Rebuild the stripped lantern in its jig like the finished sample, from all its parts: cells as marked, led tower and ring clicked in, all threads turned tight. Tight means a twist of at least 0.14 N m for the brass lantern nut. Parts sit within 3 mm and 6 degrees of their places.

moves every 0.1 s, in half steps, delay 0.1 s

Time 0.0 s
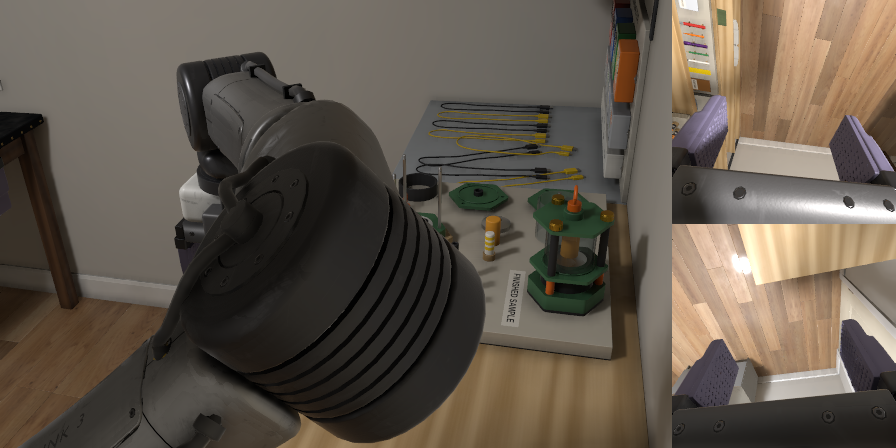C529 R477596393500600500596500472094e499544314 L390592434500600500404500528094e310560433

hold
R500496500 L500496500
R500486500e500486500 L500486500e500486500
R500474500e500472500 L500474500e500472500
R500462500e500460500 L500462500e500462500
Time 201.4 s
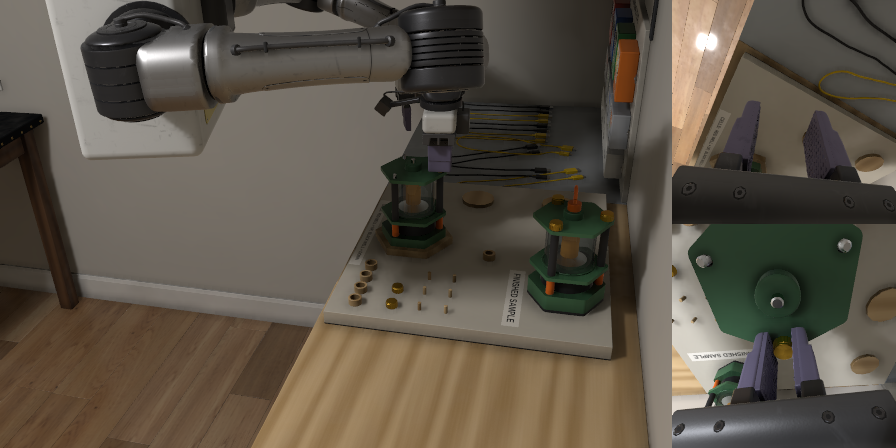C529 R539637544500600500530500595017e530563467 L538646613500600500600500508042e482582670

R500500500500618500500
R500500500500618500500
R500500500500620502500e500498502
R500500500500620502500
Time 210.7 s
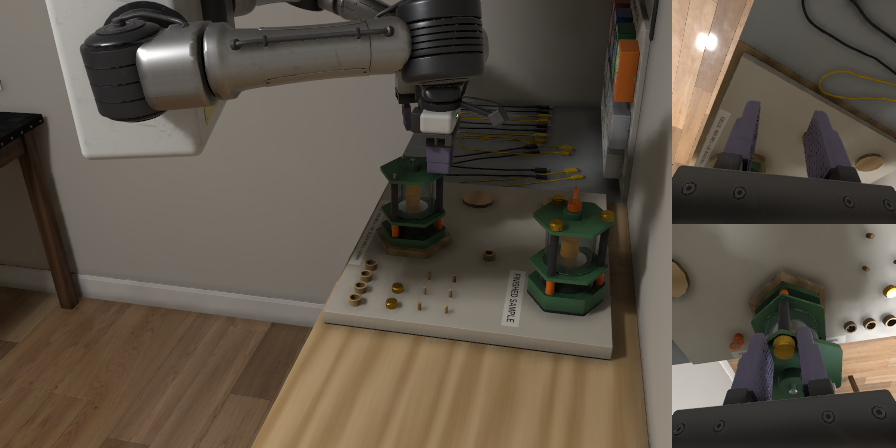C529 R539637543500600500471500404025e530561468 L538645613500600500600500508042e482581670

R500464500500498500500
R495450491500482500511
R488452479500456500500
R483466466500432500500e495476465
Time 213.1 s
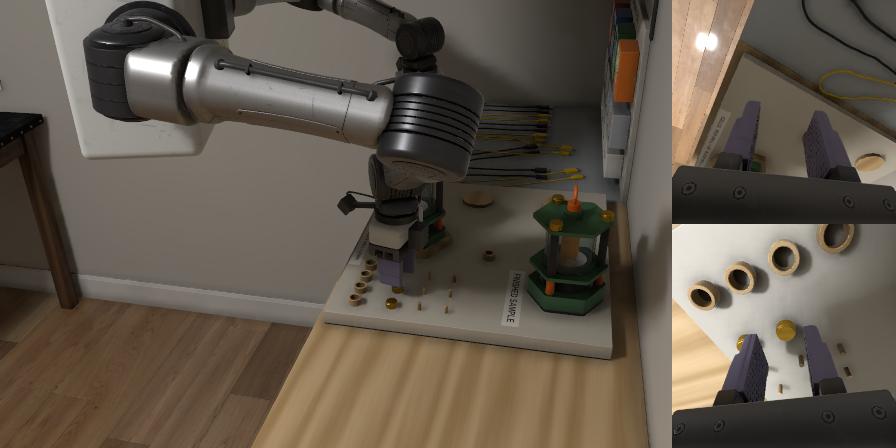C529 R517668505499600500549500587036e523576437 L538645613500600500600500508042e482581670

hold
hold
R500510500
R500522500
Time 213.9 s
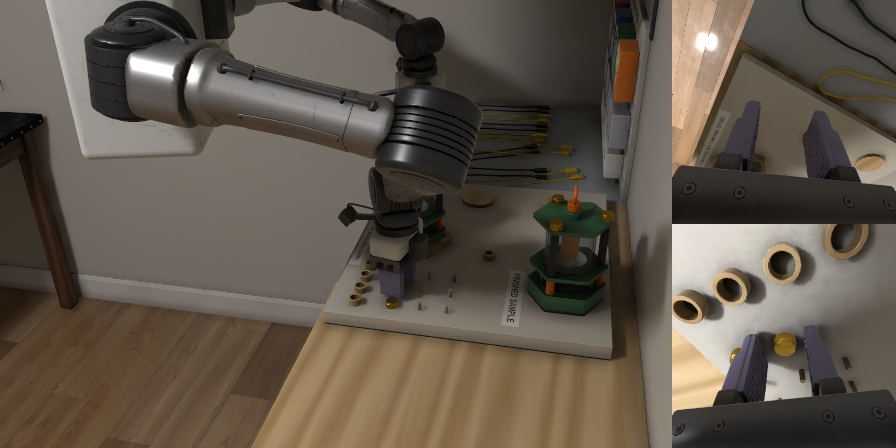C529 R518673505500600500549500587036e523580438 L538645613500600500600500508042e482581670

hold
R500500500500500500476
hold
hold
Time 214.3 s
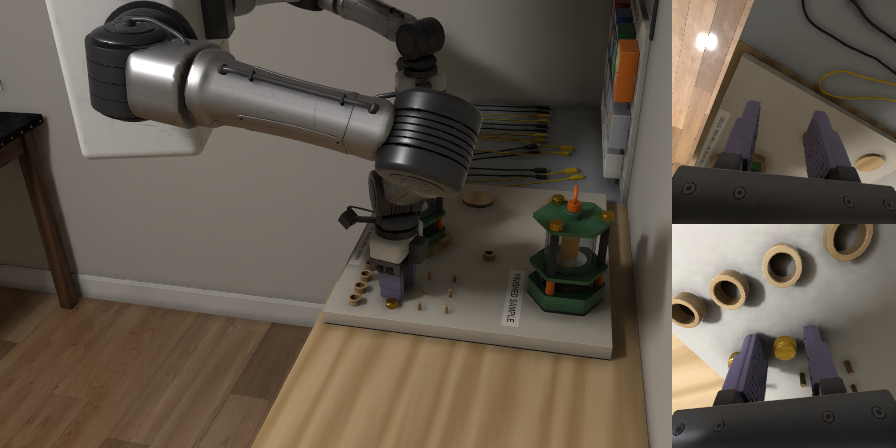C529 R518674505500600500549500587036e523581438 L538645613500600500600500508042e482581670

hold
hold
hold
hold
R500500500500500500494
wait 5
R500476500
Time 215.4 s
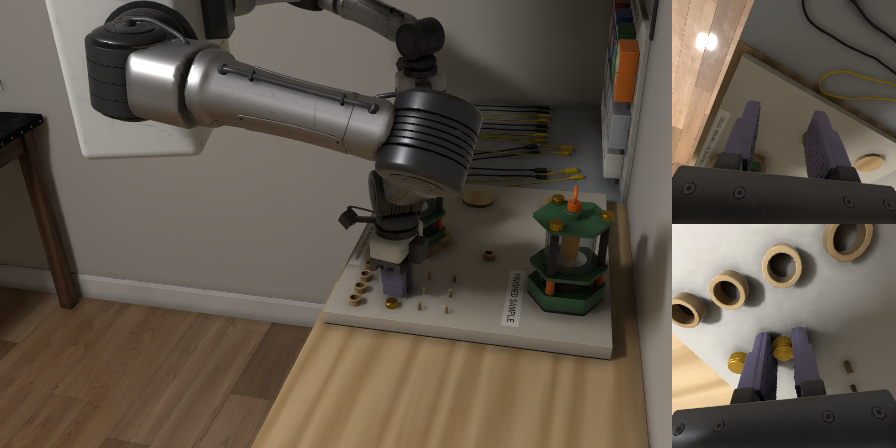C529 R518674505500600500549500587018e523581438 L538645613500600500600500508042e482581670

R500450502500498500500
R503424506500492500500
R502406516500486502500
R503398528500474502500
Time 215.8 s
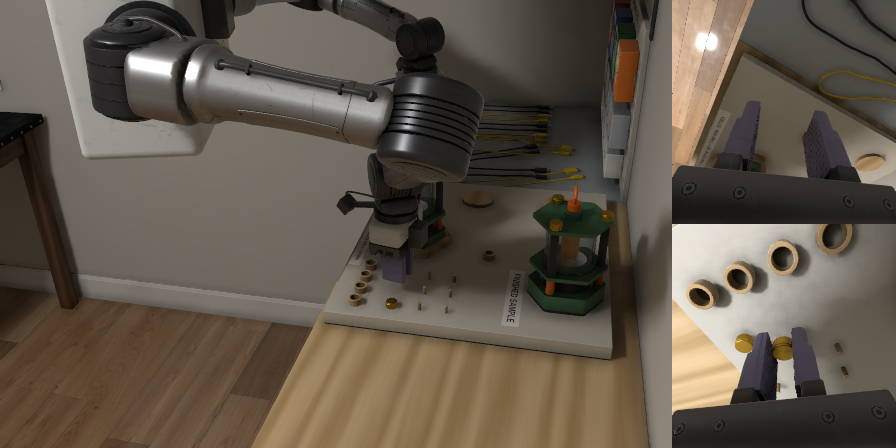C529 R518665506501600500547499588018e523574437 L538645613500600500600500508042e482581670

R506402541500462500500
R507408553500450500500
R508416565500440500500e512432559
R511426575500428500500e511444569
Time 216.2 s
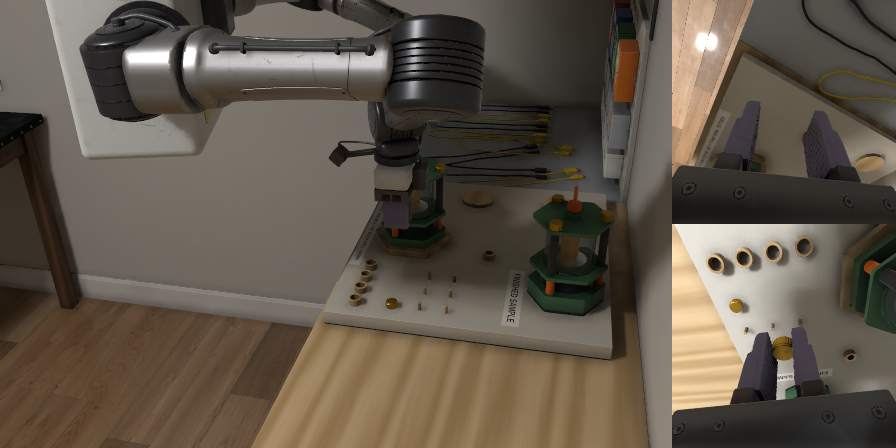C529 R519644514500600500522500598018e525559442 L538645613500600500600500508042e482581670

R512438586500420500500e511462575
R511450590500416500500e509476577
R511460594500412500500
R513472594500410500500
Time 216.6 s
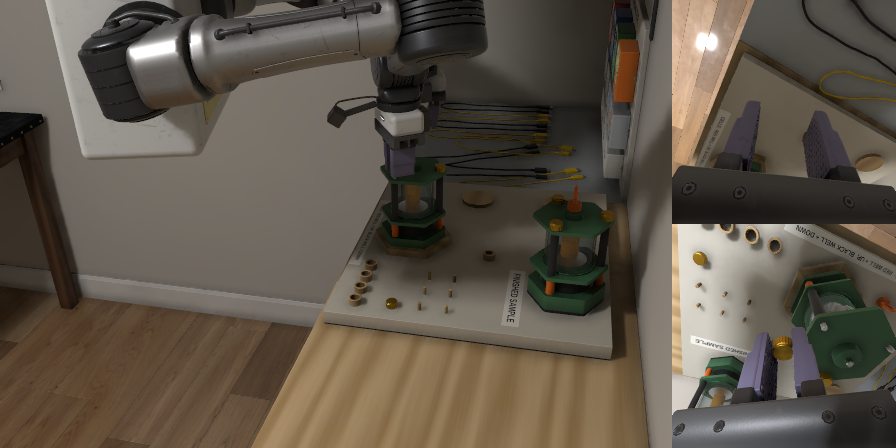C529 R521630531500600500466500594018e527549457 L538645613500600500600500508042e482581670

R513484594500410500500
R511502592502412500500e502518581
R510516583502420500500
R507530555500446500500
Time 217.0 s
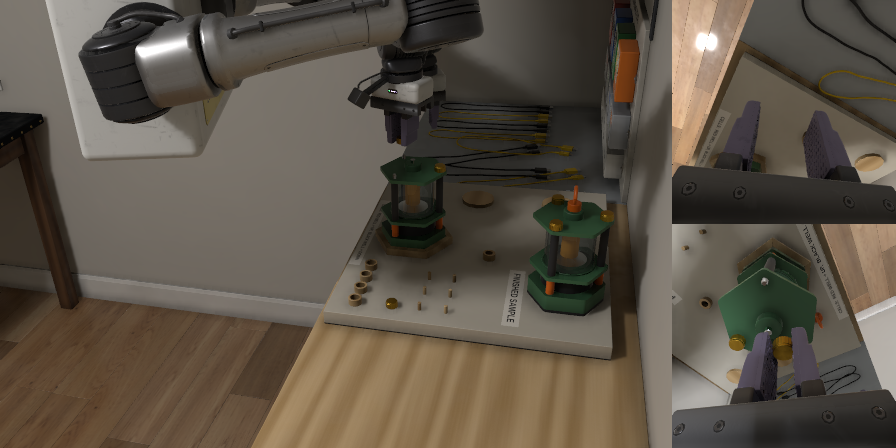C529 R524626551500600500416500554018e528552475 L538645613500600500600500508042e482581670

R504536524500474498500
R502526504
hold
hold
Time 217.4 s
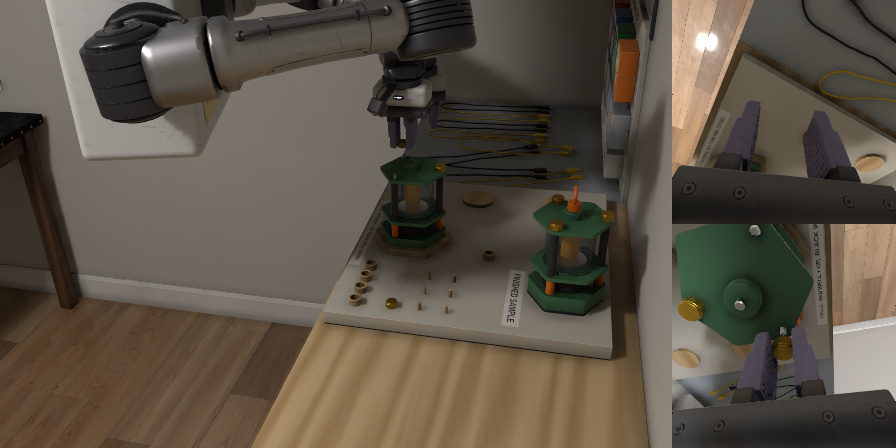C529 R525632558500600500405500531018e528557482 L538645613500600500600500508042e482581670

R500500500
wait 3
R500512500500500502500
R502524500
R502524502
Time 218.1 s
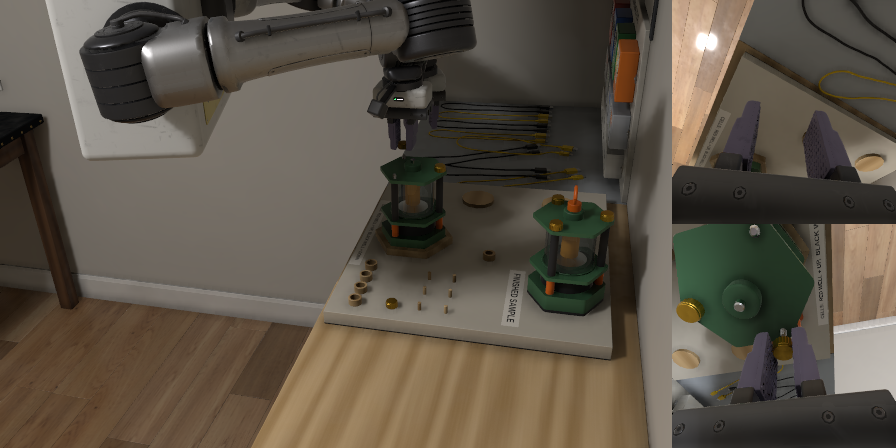C529 R525633558500600500405500531018e529558482 L538645613500600500600500508042e482581670

R500518502
R500510500
hold
hold
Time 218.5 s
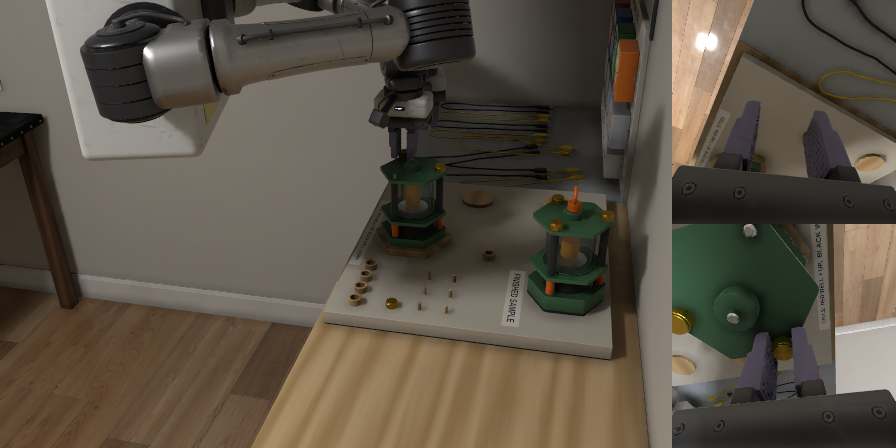C529 R525637559500600500405500531018e529560483 L538645613500600500600500508042e482581670

R500502500500548500500e500496502
R500502500500596500500
R500502500500614500500e500496504
R500502500500614500500
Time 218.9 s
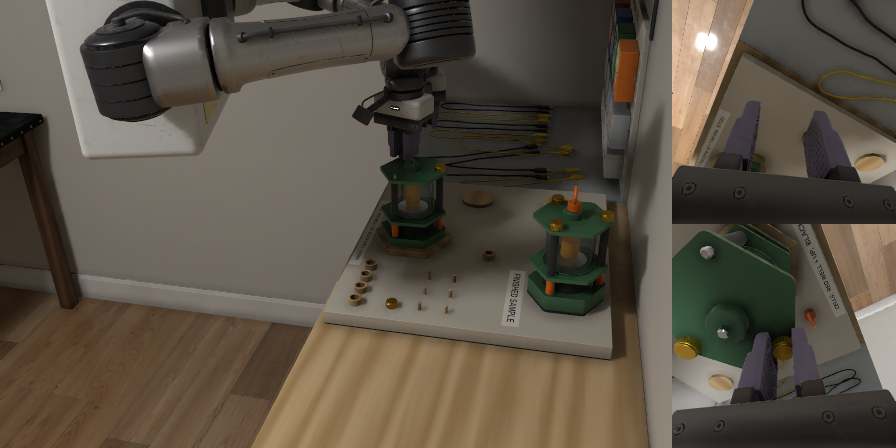C529 R525637559500600500427500569017e529560483 L538645613500600500600500508042e482581670

R498502500500616500500e500494502
R498502500500616500500
R498502502500616500500e497488506
R498502502500616500500
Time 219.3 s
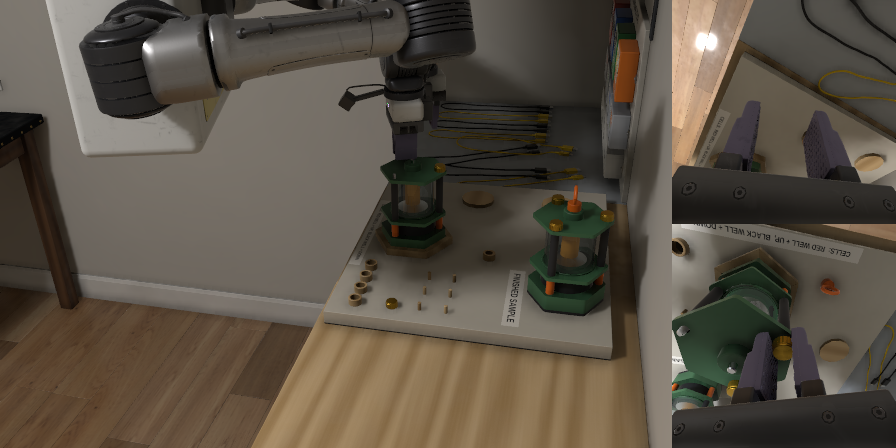C529 R525637558500600500503500600017e529559483 L538645613500600500600500508042e482580670

R498502502500618500500
R498502502500616500500e499494506
R498502502500616502500
R500502502500616500500e497488508
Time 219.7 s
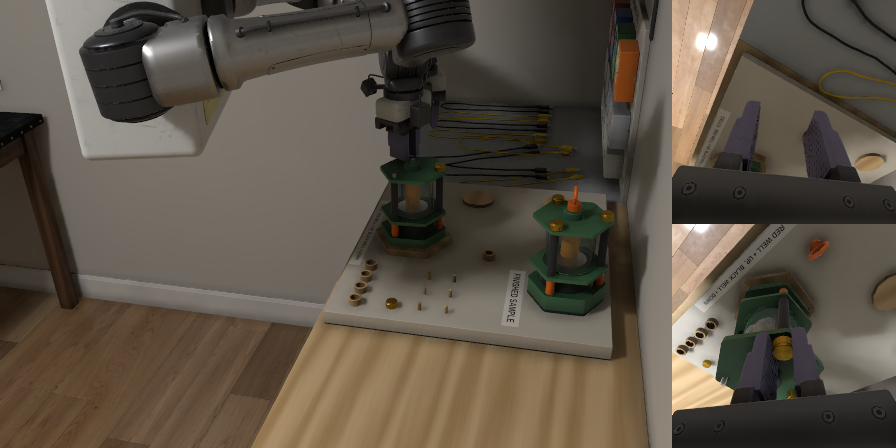C529 R525637558500600500577500564017e528557484 L538645613500600500600500508042e482581670

R500502502500616500500
R498502502500616500500e497488508
R500502502502616500500
R500502502500616500500
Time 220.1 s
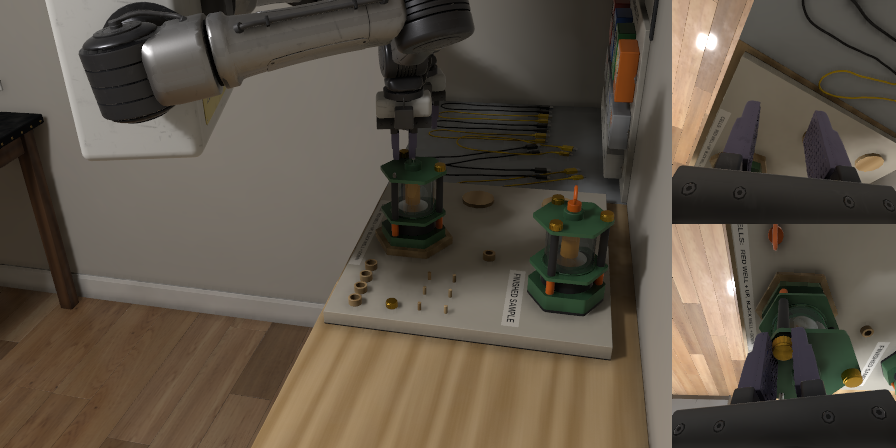C529 R525637558500600500599500484017e528555486 L538645613500600500600500508042e482581670

R500502502500616500500e497488508
R500502500500616500500
R502502500500616500500e497488506
R502502500500616500500e495484510
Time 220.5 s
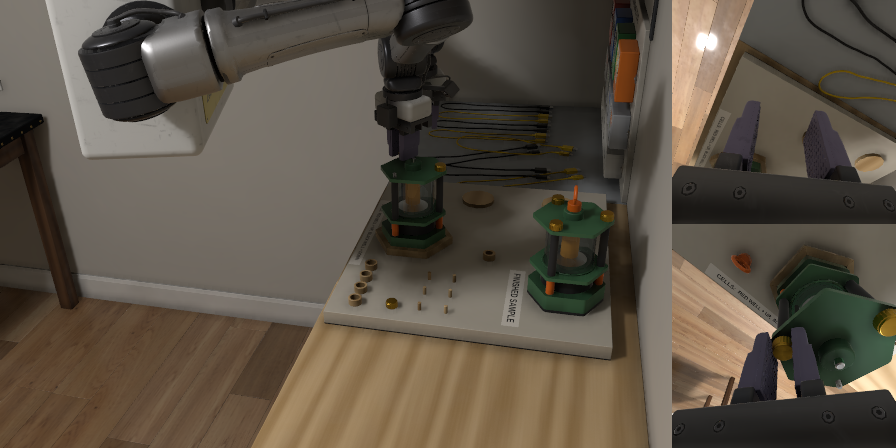C529 R525637559500600500553500415017e527552487 L538645613500600500600500508042e482581670

R502502500500616500500
R502502500500616500500
R502502500500618500500e495482512
R502502500500618500500
